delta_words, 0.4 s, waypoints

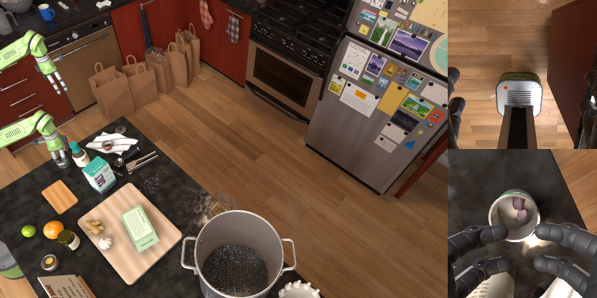R -767 1268 919, 0 100 0, -26 0 97, 23, tips 18 -20 131, 18 20 131, -18 19 131, -18 -19 131. L -852 1103 1258, 0 100 0, 68 0 -73, 126, tips 18 74 147, 18 -74 147, -18 -74 147, -18 74 147. Base. Camera 1324, 2 79 61, 100 -2 0

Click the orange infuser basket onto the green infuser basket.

R right 0 tipaway 0 open 48t500471516i500533517m500533517r500467517 L right 0 tipaway 0
